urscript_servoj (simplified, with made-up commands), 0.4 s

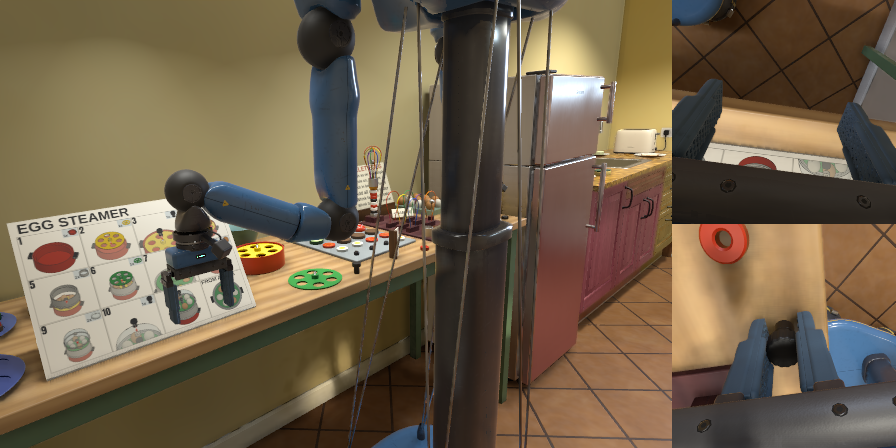R joints 69 15 79 0 -94 -161, 238 -638 17, 0 0 -100, -100 -2 0, 23. L joints 82 -6 122 0 -115 -82, 121 513 107, 0 1 -100, 0 100 1, 94. Torso joints 809. Base. Camera -615 765 446, 76 -60 -25, -63 -78 -5
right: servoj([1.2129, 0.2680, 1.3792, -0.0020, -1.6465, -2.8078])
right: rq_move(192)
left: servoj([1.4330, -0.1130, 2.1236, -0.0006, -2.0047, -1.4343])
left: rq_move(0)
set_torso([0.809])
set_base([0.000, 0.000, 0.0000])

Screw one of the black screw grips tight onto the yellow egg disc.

right: servoj([1.2131, 0.2719, 1.4986, -0.0020, -1.7695, -2.8082])
right: rq_move(255)
left: servoj([1.4333, -0.1123, 2.1223, -0.0005, -2.0044, -1.4346])
set_base([0.000, 0.000, 0.0001])
